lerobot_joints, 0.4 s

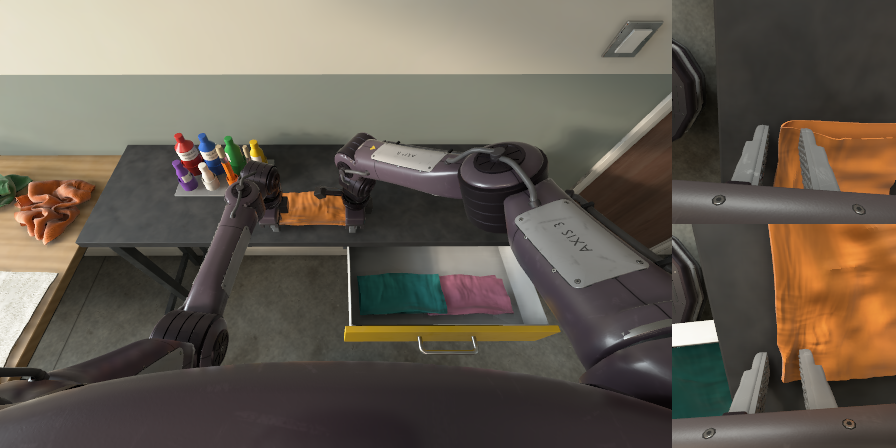R joints 74 0 -116 44 -58 4 49, 574 -47 864, 7 0 -100, 100 0 7, 26. L joints 23 -1 -6 66 -10 -84 -74, 577 168 864, 7 0 -100, 100 0 7, 26. Torso joints 871. Base. Head 0 57. Camera 125 0 1568, 54 0 -84, 0 -100 0
{"right_j1.pos": 74.4, "right_j2.pos": 0.3, "right_j3.pos": -115.5, "right_j4.pos": 43.8, "right_j5.pos": -58.3, "right_j6.pos": 3.7, "right_j7.pos": 48.9, "right_grip.pos": 24, "left_j1.pos": 22.8, "left_j2.pos": -1.0, "left_j3.pos": -6.2, "left_j4.pos": 65.8, "left_j5.pos": -9.9, "left_j6.pos": -84.5, "left_j7.pos": -74.0, "left_grip.pos": 24, "t1.pos": 871.4, "forward.pos": 0.0, "left.pos": 0.0, "turn_left.pos": 0.0, "pan.pos": 0.0, "tilt.pos": 57.4}

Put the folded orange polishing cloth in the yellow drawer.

{"right_j1.pos": 74.1, "right_j2.pos": -0.3, "right_j3.pos": -115.8, "right_j4.pos": 42.4, "right_j5.pos": -58.2, "right_j6.pos": 4.3, "right_j7.pos": 48.4, "right_grip.pos": 17, "left_j1.pos": 23.3, "left_j2.pos": -1.1, "left_j3.pos": -6.1, "left_j4.pos": 64.8, "left_j5.pos": -9.9, "left_j6.pos": -84.3, "left_j7.pos": -74.0, "left_grip.pos": 17, "t1.pos": 871.0, "forward.pos": 0.1, "left.pos": 0.1, "turn_left.pos": 0.0, "pan.pos": 0.1, "tilt.pos": 57.4}
